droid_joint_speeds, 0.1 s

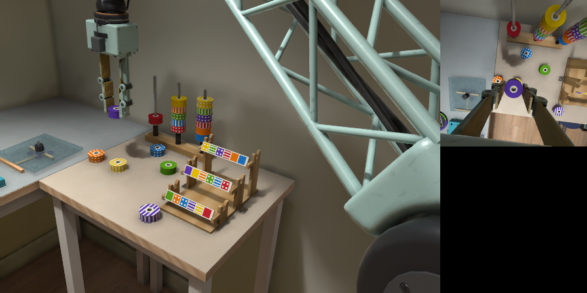R joints 27 56 66 0 59 62, 912 -447 193, 0 0 -100, -100 -1 0, 50. Torso joints 182. Base. Camera 100 252 596, 48 -76 -44, -83 -56 7

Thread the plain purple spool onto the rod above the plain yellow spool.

[0.21, -0.03, -0.19, 0.00, 0.23, -0.22, 0.74, 0.000, 0.000, 0.000, 0.00]
